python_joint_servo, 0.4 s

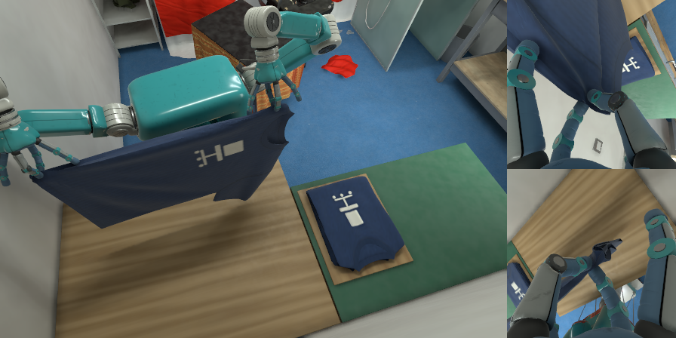R joints 165 101 -102 98 -66 116 35, 310 -435 526, 46 -3 -89, -88 5 -46, 0, tips 0 -8 121, 75 0 122, 0 4 119, -84 0 118. L joints 141 67 -72 99 -61 106 -114, 352 182 526, 46 -2 -89, -88 6 -46, 1, tips 0 3 123, 75 0 122, 0 -12 123, -75 0 122. Torso joints 372. Base. Camera 837 -105 1132, -46 21 -86, 41 91 0
right.servo_j([2.885, 1.757, -1.785, 1.716, -1.155, 2.018, 0.616])
right.gripper.move(0.000)
right.move_thumb(0.000, -0.008, 0.121)
right.move_index(0.075, 0.000, 0.122)
right.move_middle(0.000, 0.004, 0.119)
right.move_ring(-0.084, 0.000, 0.118)
left.servo_j([2.465, 1.168, -1.251, 1.725, -1.068, 1.855, -1.994])
left.gripper.move(0.001)
left.move_thumb(0.000, 0.003, 0.123)
left.move_index(0.075, 0.000, 0.122)
left.move_middle(0.000, -0.012, 0.123)
left.move_ring(-0.075, 0.000, 0.122)
torso.move(0.372)
base.move(0.000, 0.000, 0.000)

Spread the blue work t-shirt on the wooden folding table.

right.servo_j([2.871, 1.753, -1.786, 1.707, -1.167, 1.995, 0.605])
right.move_thumb(0.000, 0.018, 0.099)
right.move_index(0.076, 0.000, 0.122)
right.move_middle(0.000, -0.028, 0.087)
left.servo_j([2.456, 1.166, -1.252, 1.719, -1.091, 1.846, -2.006])
left.gripper.move(0.000)
left.move_thumb(0.000, -0.027, 0.094)
left.move_middle(0.000, 0.030, 0.081)
left.move_ring(-0.076, 0.000, 0.122)
